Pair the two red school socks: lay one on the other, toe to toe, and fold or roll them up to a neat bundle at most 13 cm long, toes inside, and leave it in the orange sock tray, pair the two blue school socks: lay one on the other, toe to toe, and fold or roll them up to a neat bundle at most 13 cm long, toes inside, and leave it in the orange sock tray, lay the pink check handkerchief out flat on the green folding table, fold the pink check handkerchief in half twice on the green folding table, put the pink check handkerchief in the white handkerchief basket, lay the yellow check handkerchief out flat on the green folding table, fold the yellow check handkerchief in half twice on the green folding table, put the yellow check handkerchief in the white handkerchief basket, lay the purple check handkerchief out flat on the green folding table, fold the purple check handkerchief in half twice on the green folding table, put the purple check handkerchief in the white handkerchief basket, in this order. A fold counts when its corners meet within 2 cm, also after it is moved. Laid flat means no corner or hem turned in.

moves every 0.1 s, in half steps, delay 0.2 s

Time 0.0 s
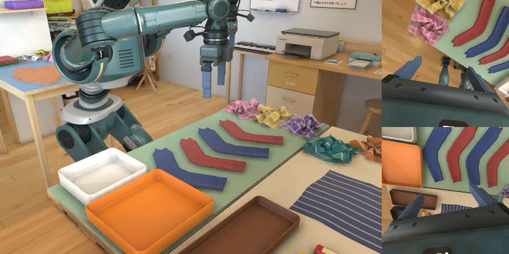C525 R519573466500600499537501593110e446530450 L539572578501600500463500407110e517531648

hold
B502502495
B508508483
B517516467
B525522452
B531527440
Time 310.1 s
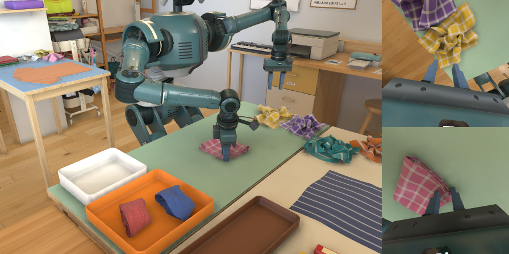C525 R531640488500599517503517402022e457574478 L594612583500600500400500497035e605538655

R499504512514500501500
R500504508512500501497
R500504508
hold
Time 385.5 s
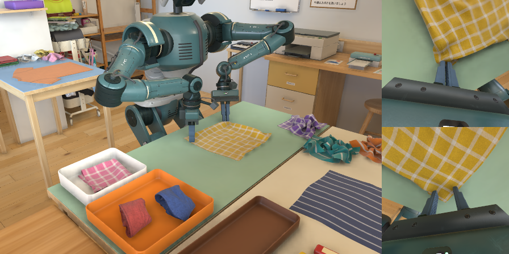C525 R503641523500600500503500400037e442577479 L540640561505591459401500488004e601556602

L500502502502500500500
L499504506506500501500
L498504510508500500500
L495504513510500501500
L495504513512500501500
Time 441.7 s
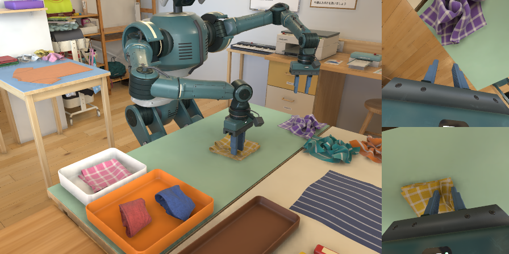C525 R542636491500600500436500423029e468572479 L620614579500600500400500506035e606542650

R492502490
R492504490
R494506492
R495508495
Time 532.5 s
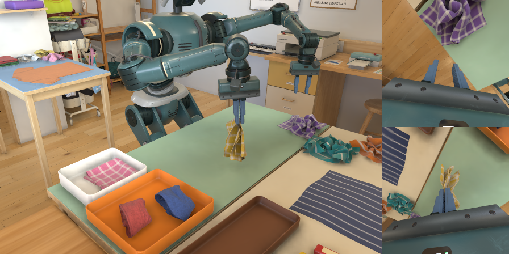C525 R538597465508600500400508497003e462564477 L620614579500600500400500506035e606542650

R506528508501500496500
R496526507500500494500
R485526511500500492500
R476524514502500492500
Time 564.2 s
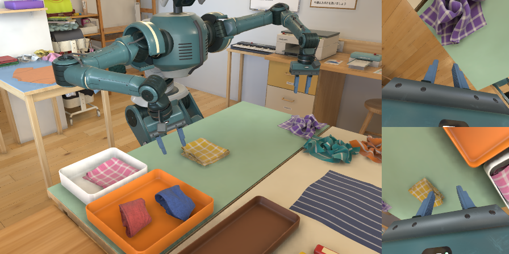C525 R491622471523595520409528468054e409565491 L620614579500600500400500506035e606542650

R548514522497476489500
R544516521496474491500e526518488
R536516520496476491500
R531514518496480491500
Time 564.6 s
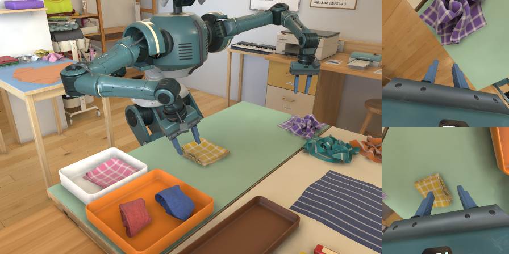C525 R502624476526594522420534451058e416572488 L620614579500600500400500506035e606542650

R523518516500484492500
R517524513501488494503
R514530510503494495500
R510532509503496495500
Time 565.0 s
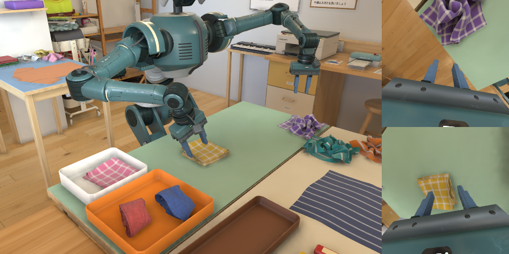C525 R508628480529592525430538440058e420575486 L620614579500600500400500506035e606542650

R508530508
R505526505502498499500
R504514501
R502504500500500498500
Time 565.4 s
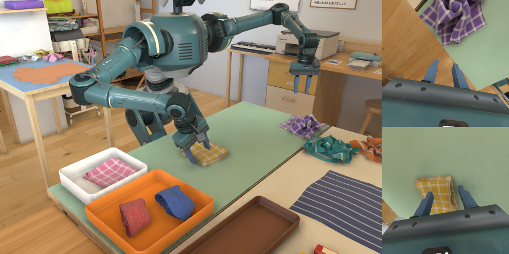C525 R511635481530591528433541439061e421578486 L620614579500600500400500506035e606542650

R500500500
hold
R500500500500500500496
R500500498503500497500
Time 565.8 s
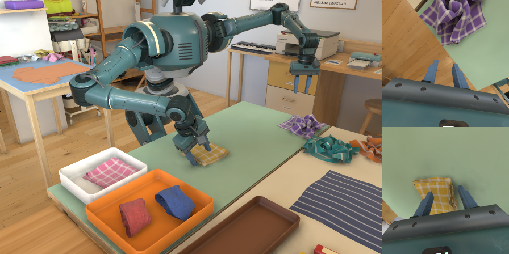C525 R511636482531591529433542439061e422579486 L620614579500600500400500506035e606542650

R500498494506500493493
R500498492509500490500
R501500490512500486494
R499502489512500486500
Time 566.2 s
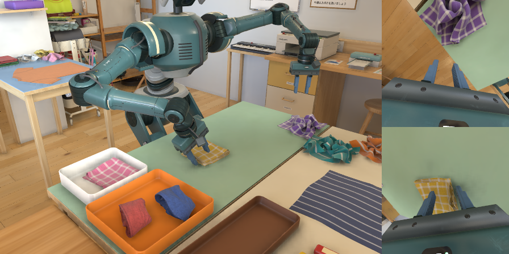C525 R511636481533589531434545440050e421579486 L620614579500600500400500506035e606542650

R499500489512500486494
R500498492514500487500
R501498490514500487496
R500500492511500488500
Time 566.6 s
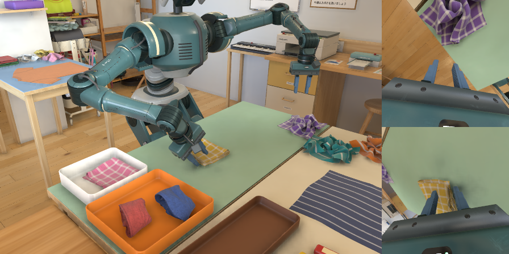C525 R511636479543581540440558445038e420579487 L620614579500600500400500506035e606542650

R501500496506500491500
hold
R503500503
R505502505
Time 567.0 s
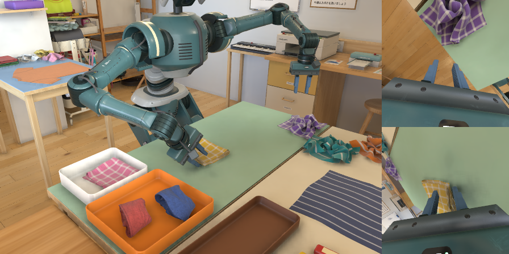C525 R511635477549575545445566449034e419580488 L620614579500600500400500506035e606542650

R505500505502500500500
R505500505
R505500505
R505498505
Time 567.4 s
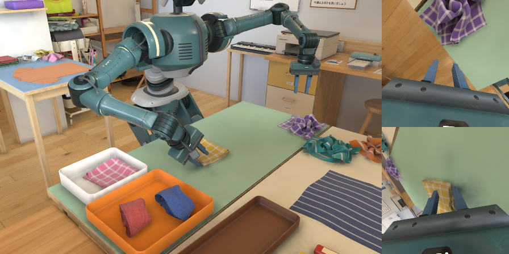C525 R512635478549574546445567450034e420581488 L620614579500600500400500506035e606542650

R505496505
R505496505
R505496505
R507496504
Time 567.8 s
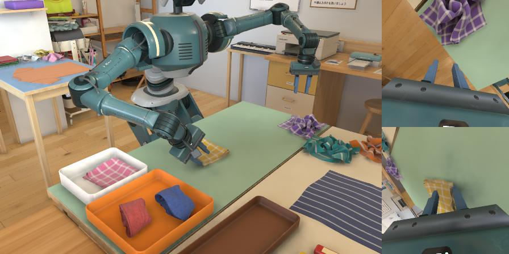C525 R513635480548575546445567450034e420581488 L620614579500600500400500506035e606542650

R507496504
R505498505
R503500505
hold
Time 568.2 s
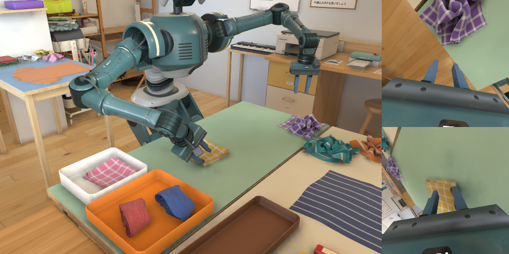C525 R514634480549575546445567450034e420581487 L620614579500600500400500506035e606542650

hold
hold
R500502500495500505497
R498506500489500510493
R498506500486500513500
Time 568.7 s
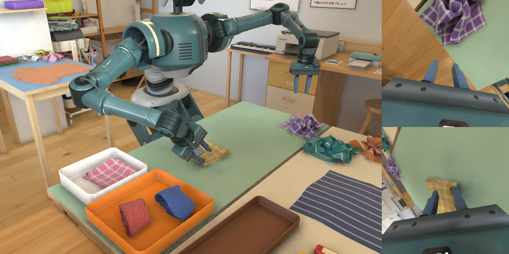C525 R515634481549575546445567450034e421581487 L620614579500600500400500506035e606542650

R498508500486500515497
R498508500488500515500
R498508500491500512494
R496506499494500507500
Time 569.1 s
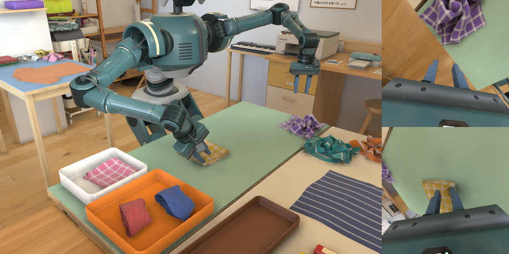C525 R514636481542583538439556444024e422580487 L620614579500600500400500506035e606542650

R495504497497500503495
R495502495
R497504495500500500496
R497504497
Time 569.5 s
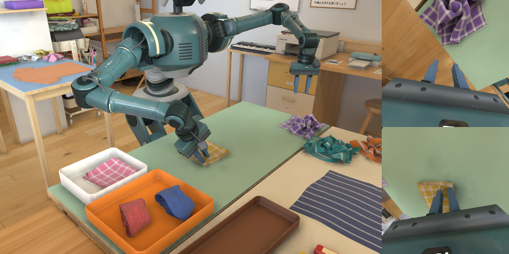C525 R514637480536587534436550441013e423581486 L620614579500600500400500506035e606542650

R495504497500500500495
R495502497
R497502497
R499502498
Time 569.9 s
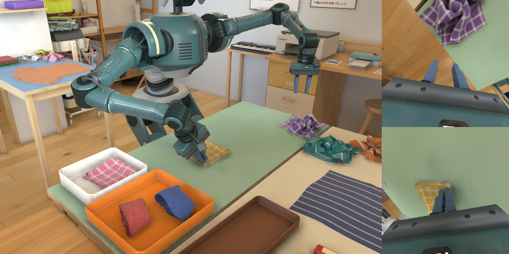C525 R513638480536587534436550441004e422580486 L620614579500600500400500506035e606542650

hold
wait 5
R500498500
R500494500
R502490500
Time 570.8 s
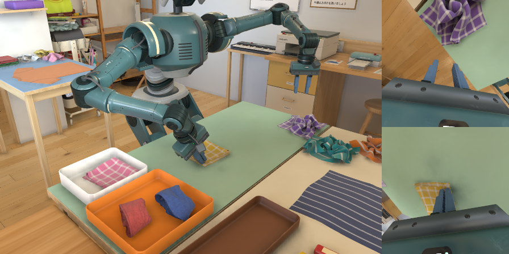C525 R512638479536587534436550441003e422580486 L620614579500600500400500506035e606542650

R501490502
R501488502
R504486501
R504484501500500498500
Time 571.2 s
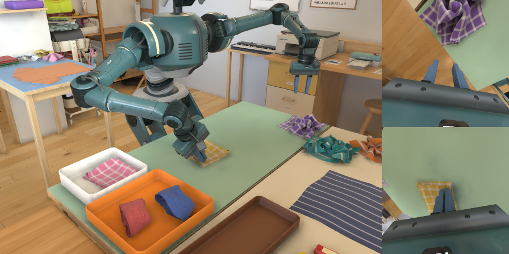C525 R512636479536587534436550441002e422580486 L620614579500600500400500506035e606542650

R506484501
R509484498503500497500
R512486495
R510492494503500497500
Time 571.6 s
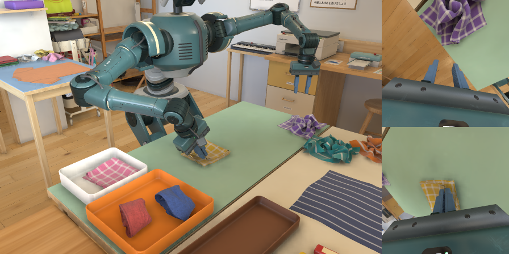C525 R513633480537586534436550441002e422579486 L620614579500600500400500506035e606542650

R505498495505500495500
R501504494505500495500
R501508494503500495500
R499510496503500495500
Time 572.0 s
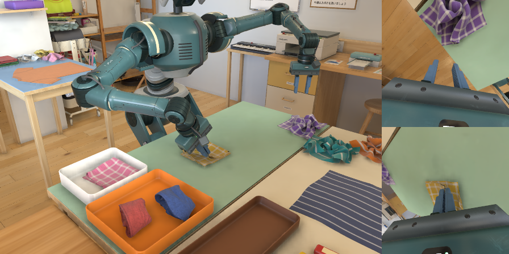C525 R515631479539585536438553443002e423580486 L620614579500600500400500506035e606542650

R499510496505500495500
R497512495505502495500
R497512497503500495500
R497512497503500497500
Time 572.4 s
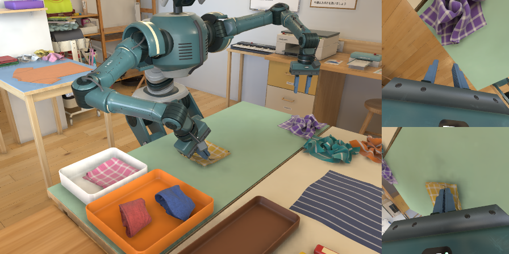C525 R515633477542581540440558445002e423581486 L620614579500600500400500506035e606542650

R497512495503500497500
R497512497503500497500
R496510499503500497500
R496508499503500497500
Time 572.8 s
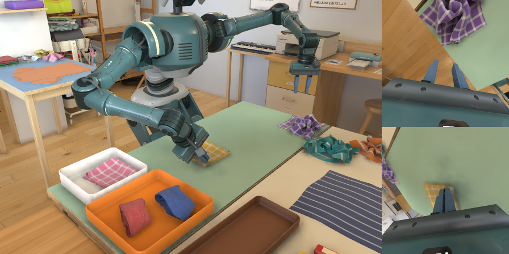C525 R514636477545579542442561447002e423582487 L620614579500600500400500506035e606542650

R497506497
R498504500
hold
hold
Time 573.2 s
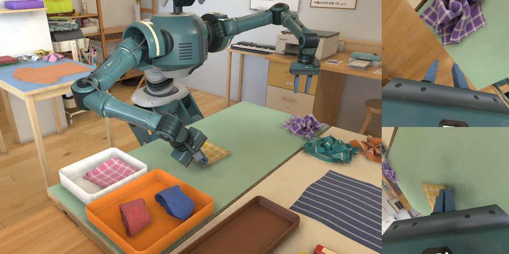C525 R514637476547577543443564448002e422582487 L620614579500600500400500506035e606542650

hold
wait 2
R500498500497500503510
R500498498494500509507
R500498500489500512500
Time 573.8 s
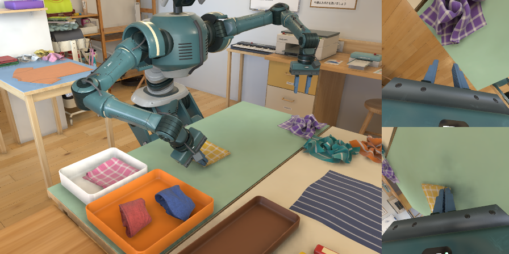C525 R514638476547577543443563448002e422582487 L620614579500600500400500506035e606542650

R500498500486500515504
R500498500485500517500
R500498500485500517505
R500500502483500516500
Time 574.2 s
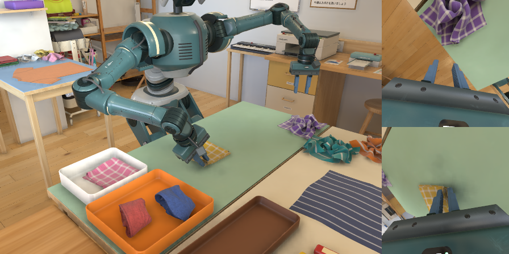C525 R514637476539585536437553442013e423581486 L620614579500600500400500506035e606542650

R500500500483500518500
R500500500485500519500
R498500500485500517503
R498500500483500516500
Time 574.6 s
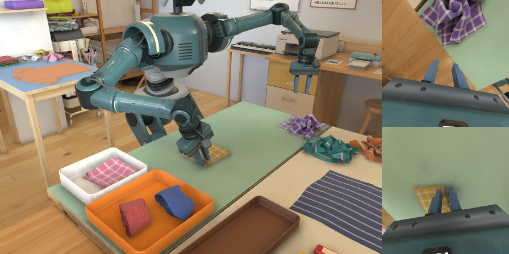C525 R514637476529592526432539438018e426581485 L620614579500600500400500506035e606542650

R498500500483498516500
R500500500485498517500
R498500500485500517500
R498500500488500515500
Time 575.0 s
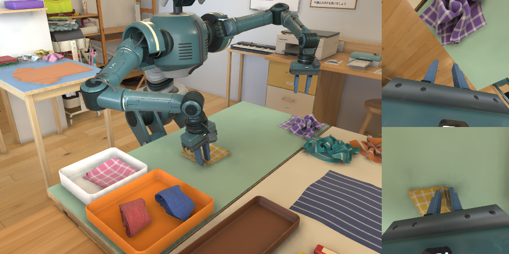C525 R513637476516598514428522434021e430582483 L620614579500600500400500506035e606542650

R500500500491500512500
R500502498494500507500
R498504500495500505500
R497506497495500505500
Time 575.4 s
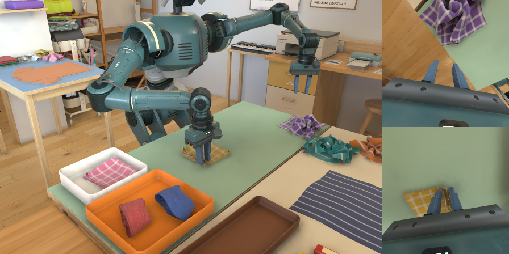C525 R513637476505600505427508433021e435582482 L620614579500600500400500506035e606542650

R497506497497500505500
R495506495497500505500
R493508494497500503500
R493508494498500501500
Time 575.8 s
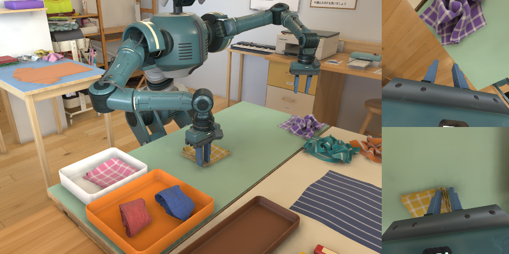C525 R513638475502600502426502432021e437583482 L620614579500600500400500506035e606542650

R494508492
R495504495
R497502497500500500503
R498496500
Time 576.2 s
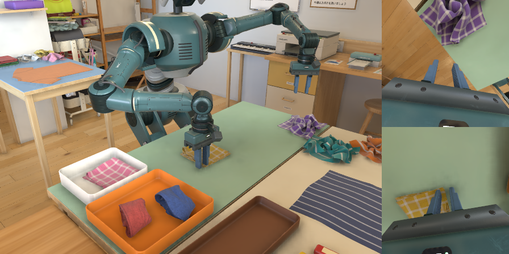C525 R511640474500600500426500432021e436583482 L620614579500600500400500506035e606542650

R498490500
R497482497
R497476497500500500503
R498474500
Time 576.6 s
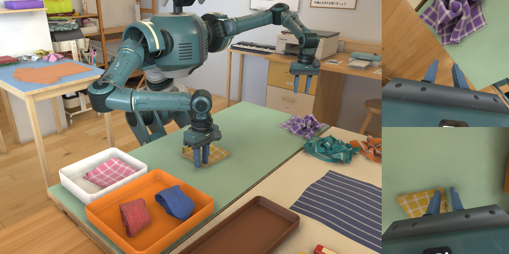C525 R511638474500600500426500432024e436582482 L620614579500600500400500506035e606542650

R497474503500500500503
R497474505
R494476507500500500503
R494476509
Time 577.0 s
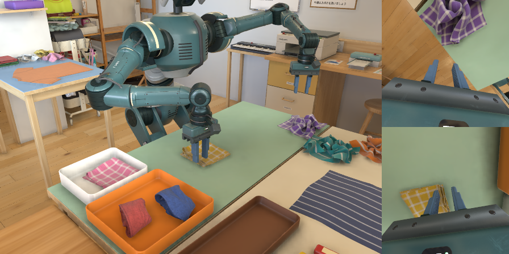C525 R510633474500600500426500432030e435581482 L620614579500600500400500506035e606542650

R494476509
R494480507
R496486507
hold
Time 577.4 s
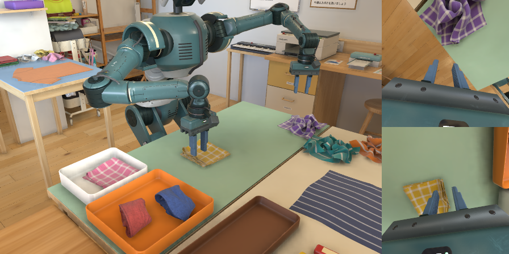C525 R508627475500600500426500432033e434579482 L620614579500600500400500506035e606542650

hold
hold
R504500509
R508500518500500502503
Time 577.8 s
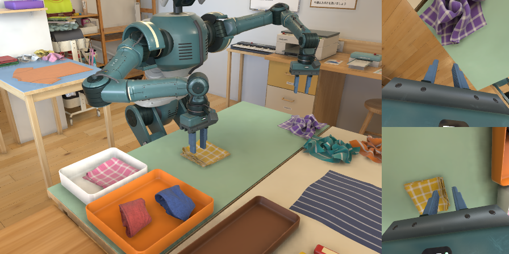C525 R508626476500600500426500432033e433578482 L620614579500600500400500506035e606542650

R514500526
R517500531
R520500536498500501500e522502495
R521500540
